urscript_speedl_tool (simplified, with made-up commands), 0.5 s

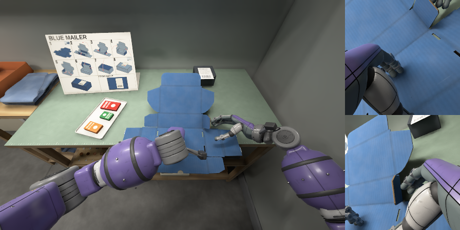R 179 459 308, -87 50 -2, 4 13 99, 75, tips 15 2 125, 21 92 125, 4 92 125, -12 92 121. L 24 500 251, 0 100 -2, -10 -2 -99, 84, tips 15 3 124, 21 -96 125, 4 -96 125, -12 -96 122. Base. Head 0 50. Camera 518, 0 77 64, 100 0 0

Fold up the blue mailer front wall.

right: speedl(in_tool([-0.070, -0.188, -0.071, -0.26, 0.31, -0.20]), a=5)
right: rq_move(56)
right: set_thumb([0.000, 0.000, 0.000])
right: set_index([0.000, 0.000, 0.000])
right: set_middle([0.000, 0.000, 0.000])
right: set_ring([0.000, 0.000, 0.000])
left: speedl(in_tool([-0.002, -0.001, -0.022, -0.50, -0.02, 0.02]), a=5)
left: rq_move(29)
left: set_thumb([0.000, 0.000, 0.000])
left: set_index([0.000, 0.000, 0.000])
left: set_middle([0.000, 0.000, 0.000])
left: set_ring([0.000, 0.000, 0.000])
set_base([0.000, 0.000, 0.000])
set_head([0.00, 0.00])
